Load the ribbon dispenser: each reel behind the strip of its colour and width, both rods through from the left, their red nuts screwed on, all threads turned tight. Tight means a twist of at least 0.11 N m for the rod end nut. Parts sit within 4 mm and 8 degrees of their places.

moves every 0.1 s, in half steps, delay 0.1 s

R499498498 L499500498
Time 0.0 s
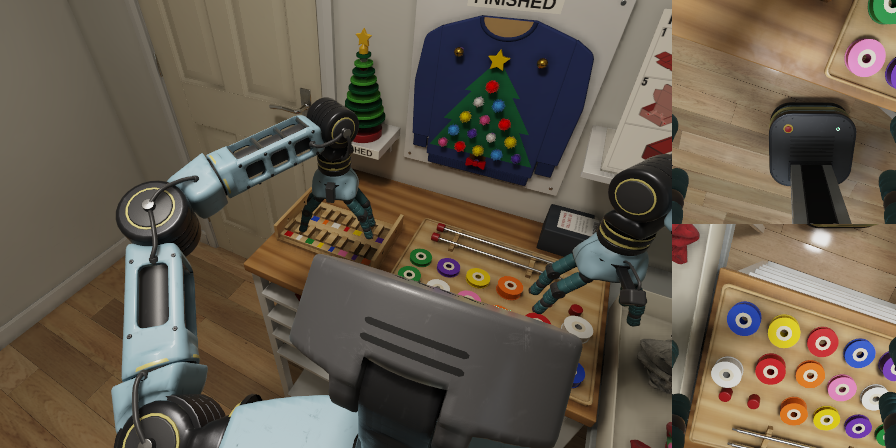C541 R590630343500600500402500521112t519434631i519566631m481566631r481434631e621577273 L495634398500600500598500480112t519566631i519434631m481434631r481566631e434590352

B502502498
B508509492
L497500499 B516518485
B525526478
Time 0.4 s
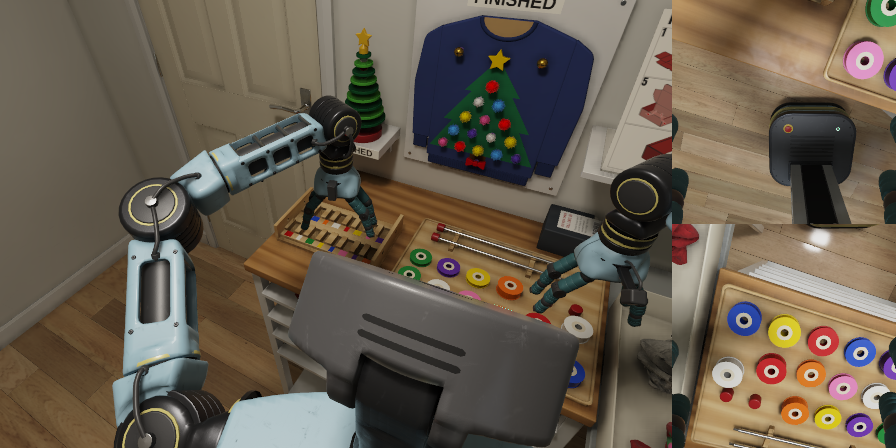C541 R590630343500600500402500522112t519434631i519566631m481566631r481434631e620577273 L496633400500600500598500478112t519566631i519434631m481434631r481566631e434590355

B532533471
B537538466
B541542462
R500500496 B544545460
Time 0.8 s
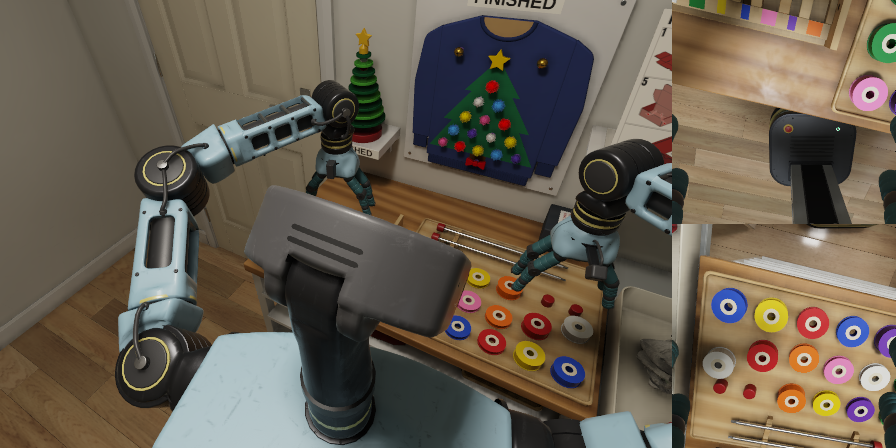C541 R585630354500600500405500531112t519434631i519566631m481566631r481434631e610577280 L496634419500600500595500469112t519566631i519434631m481434631r481566631e432590376

B545546459
B544545460
B542543462
B538539465
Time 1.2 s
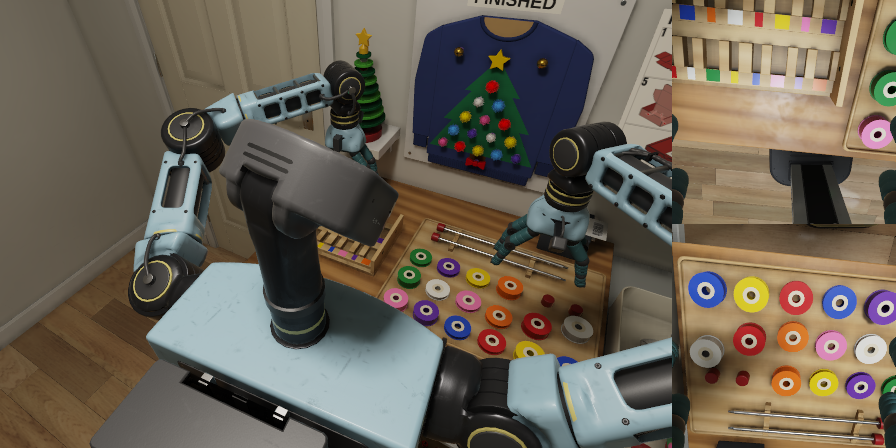C541 R581630367500600500410500543112t519434631i519566631m481566631r481434631e596577290 L501634442500600500590500457112t519566631i519434631m481434631r481566631e432590408

B532534470
B526527476
B519520482
B510511490
